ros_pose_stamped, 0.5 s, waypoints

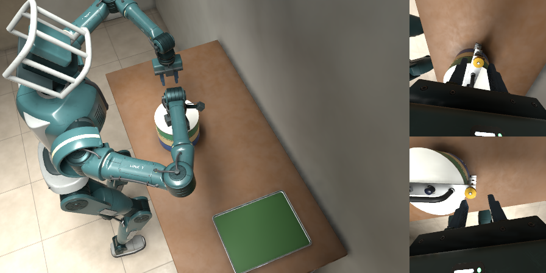R 382 -135 222, 0 0 -100, 4 -100 0, 42. L 430 108 224, 0 0 -100, 99 -14 0, 42. Base. Camera 184 -908 1435, 19 50 -85, 93 -38 -1
right_pose: {position: {x: 0.3817, y: -0.1353, z: 0.2221}, orientation: {x: -1.000, y: -0.022, z: 0.000, w: 0.000}}
right_gripper: {position: 0.0421}
left_pose: {position: {x: 0.4297, y: 0.1079, z: 0.2241}, orientation: {x: 0.756, y: 0.654, z: 0.000, w: 0.003}}
left_gripper: {position: 0.0424}
base: {forward: 0.0000, left: 0.0000, turn_left: 0.000}

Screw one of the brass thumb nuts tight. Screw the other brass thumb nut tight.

right_pose: {position: {x: 0.3579, y: -0.2377, z: 0.2537}, orientation: {x: -1.000, y: -0.023, z: 0.001, w: 0.000}}
left_pose: {position: {x: 0.4062, y: 0.2103, z: 0.2551}, orientation: {x: 0.756, y: 0.654, z: -0.001, w: 0.001}}
